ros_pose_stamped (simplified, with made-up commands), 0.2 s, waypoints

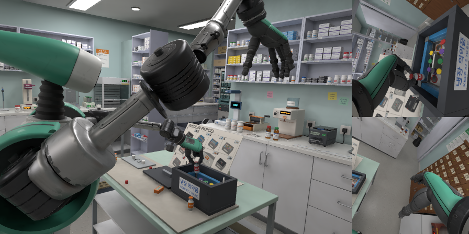R 569 -135 556, 0 0 -100, 100 0 0, 96, tips 15 -12 123, 21 106 124, 4 106 125, -13 107 122, -28 104 102. L 599 279 156, 34 31 -89, -85 50 -15, 5, tips 15 -32 124, 16 -60 125, 7 -45 63, -10 -43 56, -22 -42 51. Base. Camera 96 -665 523, 38 91 -15, 93 -38 4
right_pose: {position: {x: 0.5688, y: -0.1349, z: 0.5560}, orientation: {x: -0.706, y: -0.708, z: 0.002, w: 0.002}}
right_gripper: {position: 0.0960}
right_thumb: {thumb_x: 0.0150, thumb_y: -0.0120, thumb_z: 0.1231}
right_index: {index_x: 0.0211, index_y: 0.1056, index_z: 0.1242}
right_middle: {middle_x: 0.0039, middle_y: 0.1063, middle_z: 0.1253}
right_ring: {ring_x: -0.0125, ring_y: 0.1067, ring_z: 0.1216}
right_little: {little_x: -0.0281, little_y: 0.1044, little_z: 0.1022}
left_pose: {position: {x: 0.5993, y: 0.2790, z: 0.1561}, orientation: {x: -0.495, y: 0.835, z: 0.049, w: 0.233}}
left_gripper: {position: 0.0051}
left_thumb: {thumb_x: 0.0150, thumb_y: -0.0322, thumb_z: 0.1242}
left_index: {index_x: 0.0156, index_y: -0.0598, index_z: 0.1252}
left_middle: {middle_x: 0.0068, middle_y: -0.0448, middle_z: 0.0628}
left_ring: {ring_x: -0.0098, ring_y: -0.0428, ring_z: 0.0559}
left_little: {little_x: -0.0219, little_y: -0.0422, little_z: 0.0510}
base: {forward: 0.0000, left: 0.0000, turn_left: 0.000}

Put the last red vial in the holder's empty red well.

right_pose: {position: {x: 0.5683, y: -0.1351, z: 0.5560}, orientation: {x: -0.706, y: -0.708, z: 0.002, w: 0.002}}
left_pose: {position: {x: 0.5981, y: 0.2805, z: 0.1487}, orientation: {x: -0.494, y: 0.836, z: 0.048, w: 0.235}}
left_gripper: {position: 0.0000}
left_thumb: {thumb_x: 0.0169, thumb_y: -0.0441, thumb_z: 0.1202}
left_index: {index_x: 0.0170, index_y: -0.0490, index_z: 0.1215}
left_middle: {middle_x: 0.0068, middle_y: -0.0449, middle_z: 0.0628}
left_ring: {ring_x: -0.0097, ring_y: -0.0428, ring_z: 0.0559}
left_little: {little_x: -0.0216, little_y: -0.0422, little_z: 0.0509}
base: {forward: 0.0000, left: 0.0001, turn_left: 0.000}
